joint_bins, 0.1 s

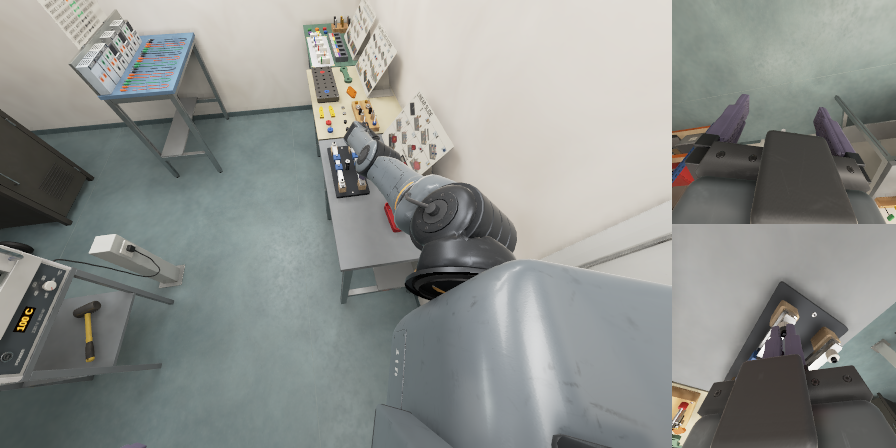R joints 36 48 83 17 57 -53 69, 208 -804 944, 0 0 -100, 42 91 0, 9. L joints 29 -2 14 76 -32 -106 20, 579 275 1051, 0 0 -100, 0 -100 0, 94. Torso joints 638. Base. Head -77 60. Camera 175 -65 1755, 11 -49 -87, -98 -22 0

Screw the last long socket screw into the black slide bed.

128 128 127 127 127 128 154 64 128 128 128 128 128 128 128 255 128 128 128 128 128 128
